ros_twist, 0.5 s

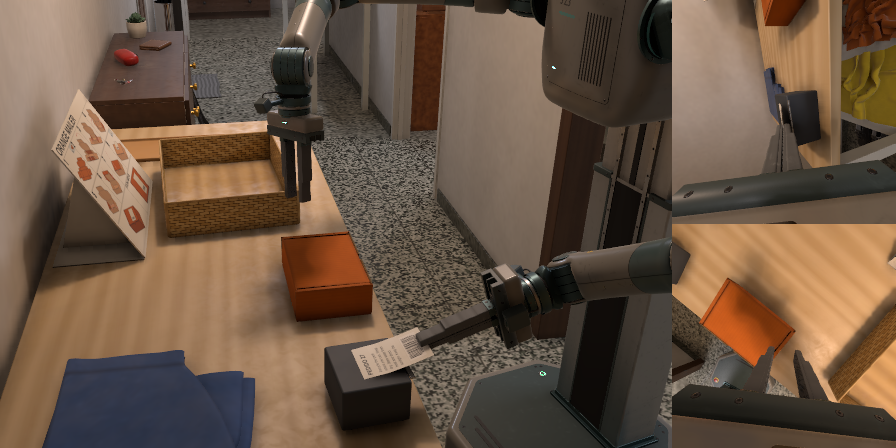R 634 -194 161, 3 14 -99, 32 -94 -12, 36. L 588 284 102, 94 -13 -31, -31 4 -95, 0. Base. Camera 1074 1109 788, -33 -83 -45, -93 37 0

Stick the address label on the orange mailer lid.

right_twist: {linear: {x: -0.002, y: 0.000, z: 0.001}, angular: {x: 0.00, y: 0.00, z: 0.00}}
right_gripper: {position: 0.036}
left_twist: {linear: {x: -0.048, y: -0.104, z: 0.074}, angular: {x: 0.00, y: 0.01, z: -0.01}}
left_gripper: {position: 0.000}
cmd_vel: {linear: {x: 0.000, y: 0.000}, angular: {z: 0.000}}
